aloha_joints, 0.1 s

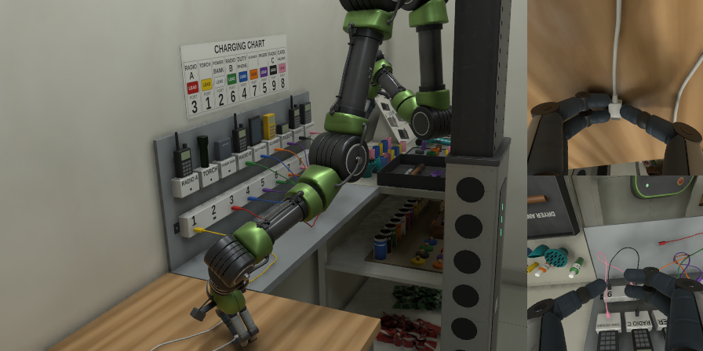R joints 35 -14 139 -25 -90 -128, 334 -435 281, 23 0 -97, 1 100 0, 21, tips 0 -19 130, 12 19 130, -12 18 130. L joints 71 14 60 37 -92 80, 261 571 1, -10 -17 -98, 89 -46 -1, 11, tips 0 14 127, 12 -15 129, -12 -13 130. Torso joints 815. Base. Camera -310 1416 646, 48 -83 -27, -87 -49 -6
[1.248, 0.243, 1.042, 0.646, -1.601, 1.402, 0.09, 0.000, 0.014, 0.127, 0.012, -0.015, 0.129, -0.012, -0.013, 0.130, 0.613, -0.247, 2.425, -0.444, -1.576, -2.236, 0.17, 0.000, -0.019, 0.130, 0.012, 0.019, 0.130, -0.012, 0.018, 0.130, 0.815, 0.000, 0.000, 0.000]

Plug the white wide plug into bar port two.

[1.240, 0.228, 1.125, 0.635, -1.681, 1.408, 0.00, 0.000, 0.006, 0.123, 0.012, -0.008, 0.127, -0.012, -0.006, 0.127, 0.615, -0.246, 2.425, -0.443, -1.576, -2.237, 0.17, 0.000, -0.019, 0.130, 0.012, 0.019, 0.130, -0.012, 0.018, 0.130, 0.815, 0.000, 0.000, 0.000]
